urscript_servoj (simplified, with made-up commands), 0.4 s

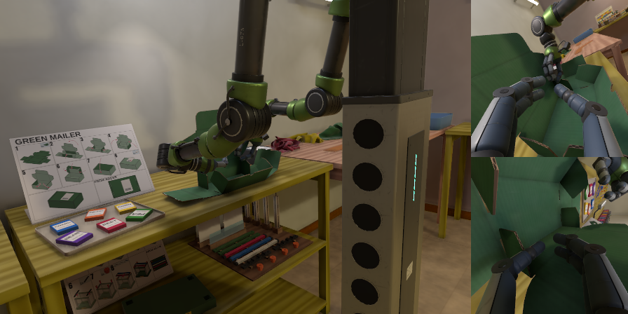R joints 10 9 83 12 -93 -92, 531 -164 97, 10 78 -61, 8 61 79, 13, tips 0 -15 145, 12 14 146, -12 14 146. L joints 2 3 73 64 -101 -53, 468 6 147, 29 -96 4, -75 -26 -61, 13, tips 0 16 146, 12 -14 147, -12 -14 147. Torso joints 754. Base. Camera -368 765 373, 69 -69 -21, -72 -70 -7
right: servoj([0.1733, 0.1590, 1.4554, 0.2139, -1.6247, -1.6031])
right: rq_move(230)
right: set_thumb([0.000, -0.015, 0.145])
right: set_index([0.012, 0.014, 0.146])
right: set_middle([-0.012, 0.014, 0.146])
left: servoj([0.0427, 0.0455, 1.2697, 1.1251, -1.7715, -0.9190])
left: rq_move(228)
left: set_thumb([0.000, 0.016, 0.146])
left: set_index([0.012, -0.014, 0.147])
left: set_middle([-0.012, -0.014, 0.147])
set_torso([0.754])
set_base([0.000, 0.000, 0.0000])

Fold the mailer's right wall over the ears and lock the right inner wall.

right: servoj([0.1777, 0.1615, 1.4229, 0.2270, -1.6025, -1.6112])
right: rq_move(188)
right: set_thumb([0.000, -0.036, 0.149])
right: set_middle([-0.012, 0.015, 0.146])
left: servoj([0.0423, 0.0585, 1.2062, 1.1576, -1.7587, -0.9523])
left: rq_move(233)
left: set_thumb([0.000, 0.014, 0.146])
left: set_index([0.012, -0.012, 0.147])
left: set_middle([-0.012, -0.012, 0.147])
set_torso([0.753])
set_base([0.000, 0.000, 0.0001])
